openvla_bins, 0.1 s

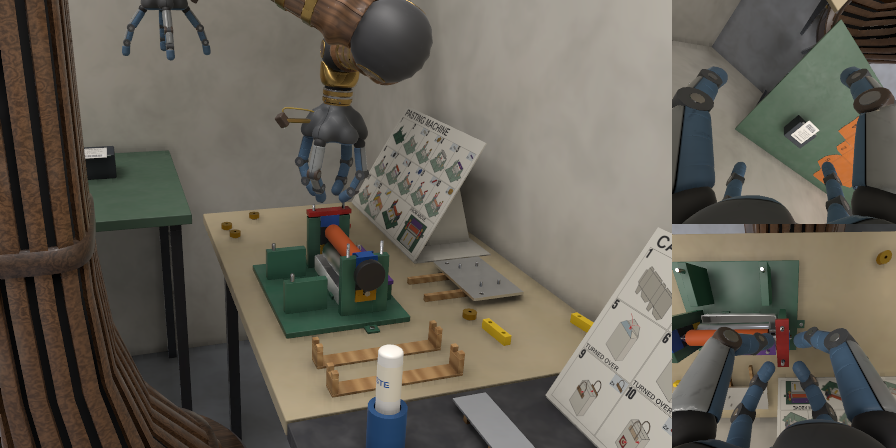R -14 -69 1395, -9 94 33, 46 -26 85, 46, tips 0 -33 179, 33 0 179, 0 33 179, -33 0 179. L -473 -489 1899, -3 94 35, 31 34 -89, 195, tips 0 110 179, 110 0 179, 0 -110 179, -110 0 179. Base. Camera 605, 2 -94 -35

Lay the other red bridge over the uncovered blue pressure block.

129 123 131 128 124 126 72 128 128 128 128 128 128 128 128 128 128 128 128 128 128 128 128 128 128 255 128 128 128 128 128 128 128 128 128 128 128 128 128 128 128
